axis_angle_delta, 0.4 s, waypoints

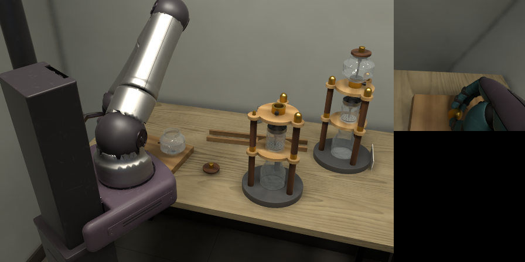R 236 423 75, 0 1 -100, 21 98 1, 14, tips 15 30 124, 24 58 126, 7 60 125, -10 40 59, -21 39 53. Base. Camera -327 -701 848, 56 64 -52, 74 -68 -3

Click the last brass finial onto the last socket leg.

position: 0.3 -0.7 1.2; rotation: -0.90 0.38 0.20 0.1; gripper: 0.0; thumb: 0.1 1.2 -0.3; index: -0.2 -0.7 -0.2; middle: 0.0 -0.6 -0.2; ring: 0.0 0.1 -0.2; little: 0.0 0.1 -0.2
base: 0.0 0.0 0.0
